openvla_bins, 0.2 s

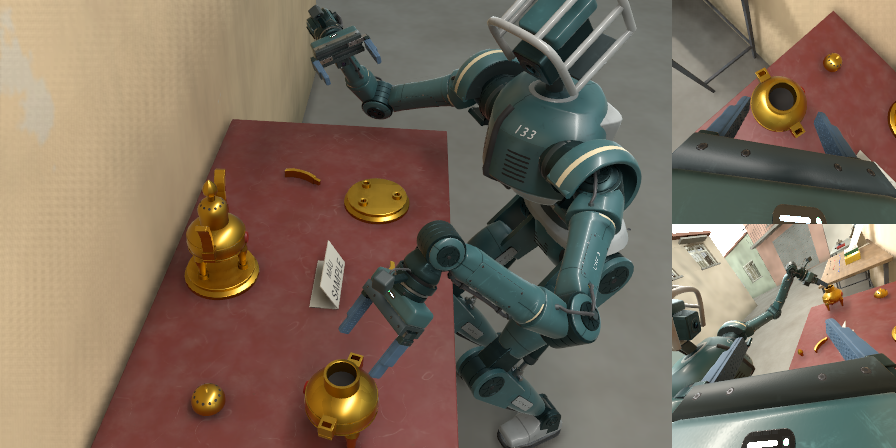R 34 -341 1475, 32 66 -68, -92 40 -5, 110. L 41 195 1065, -55 78 28, -46 -57 68, 90. Base. Camera 1021, 0 -77 -64

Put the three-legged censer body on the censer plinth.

128 128 128 128 128 128 255 127 130 128 128 128 128 209 128 128 128
